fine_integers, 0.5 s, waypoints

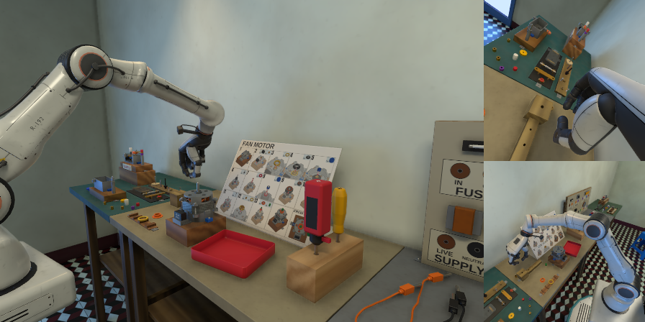R 715 58 109, 1 2 -100, 32 95 3, 6, tips 25 47 154, 25 86 157, 9 62 105, -14 57 94, -30 56 85. Base. Camera -80 -742 366, 81 56 -17, 57 -82 -1
71497,5847,10933,5104,30910,390,589,2467,4680,15447,2500,8639,15676,890,6159,10534,-1413,5693,9376,-3040,5557,8479,0,0,0

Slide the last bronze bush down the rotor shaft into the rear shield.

73738,11119,5807,-532,31426,463,634,2463,4630,15443,2473,8636,15675,877,6150,10580,-1419,5696,9431,-2960,5586,8516,-7,-21,1
